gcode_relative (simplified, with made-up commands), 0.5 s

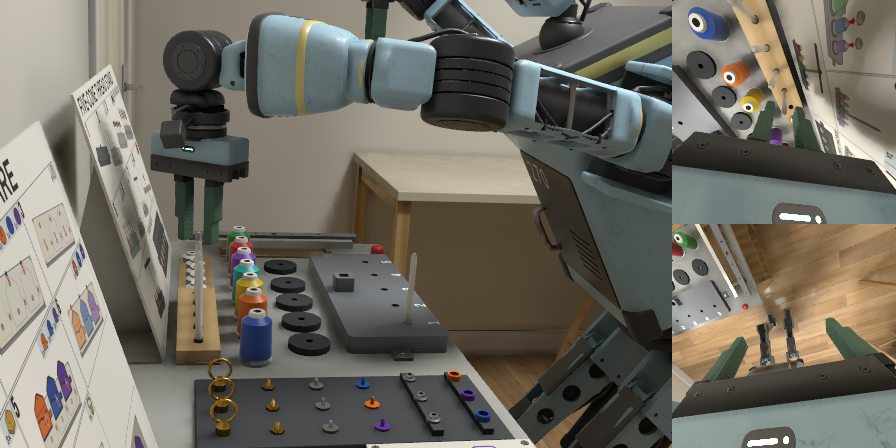R 406 -148 336, 0 0 -100, 0 -100 0, 110. L 660 324 113, -1 0 -100, 88 -48 0, 26. Base. Camera 573 1288 383, -8 -96 -25, -100 7 7

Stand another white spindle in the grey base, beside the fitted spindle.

T2 G91 G1 X-0.8 Y0.0 Z-31.6
